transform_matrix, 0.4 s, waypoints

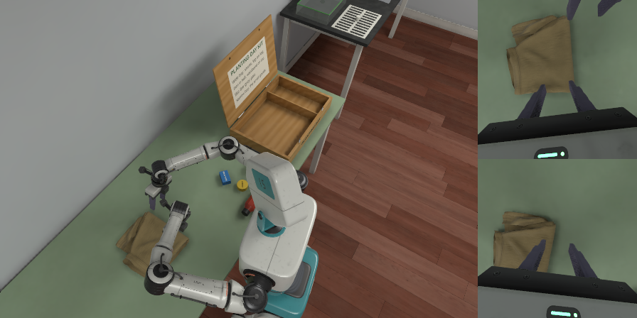R 631 -64 118, 16 14 -98, -15 -97 -17, 61. L 483 50 118, 22 6 -97, -16 -98 -9, 60. Base. Camera -30 551 1621, 22 -54 -81, -92 -38 0
right matrix: 0.974 -0.155 0.164 0.631 -0.178 -0.974 0.140 -0.064 0.138 -0.165 -0.976 0.118; gripper: 0.061
left matrix: 0.962 -0.159 0.224 0.483 -0.176 -0.983 0.056 0.050 0.211 -0.093 -0.973 0.118; gripper: 0.060
base: 0.000 0.000 0.000

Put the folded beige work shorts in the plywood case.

right matrix: 0.972 -0.142 0.185 0.660 -0.177 -0.966 0.188 -0.019 0.152 -0.216 -0.965 0.061
left matrix: 0.962 -0.135 0.238 0.475 -0.174 -0.973 0.150 0.016 0.211 -0.185 -0.960 0.060
